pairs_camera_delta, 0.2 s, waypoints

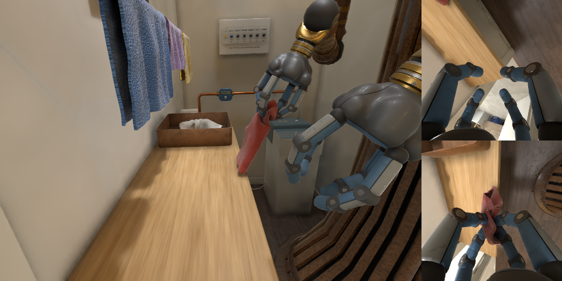R 170 -83 644, -41 85 34, 64 53 -56, 19, tips 0 -21 176, 15 1 174, 2 18 175, -17 0 175. L 175 71 361, -50 75 43, 87 41 29, 55, tips 0 38 179, 38 0 179, 0 -38 179, -38 0 179. Base. Camera 1202, -3 -93 -36

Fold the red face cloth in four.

R: position x=+2 y=-13 z=-6 rotation rx=+0.4 ry=+0.6 rz=-1.6 grip=-15 thumb thumb_x=+0 thumb_y=+7 thumb_z=-4 index index_x=-8 index_y=-2 index_z=-4 middle middle_x=-1 middle_y=-9 middle_z=-5 ring ring_x=+8 ring_y=+1 ring_z=-4 | L: position x=+4 y=-1 z=-3 rotation rx=-5.6 ry=+6.0 rz=+3.2 grip=+1 thumb thumb_x=+0 thumb_y=-1 thumb_z=+0 index index_x=+0 index_y=+0 index_z=+0 middle middle_x=+0 middle_y=+0 middle_z=+0 ring ring_x=+0 ring_y=+0 ring_z=+0 | base forward=+0 left=+0 turn_left=+0.0
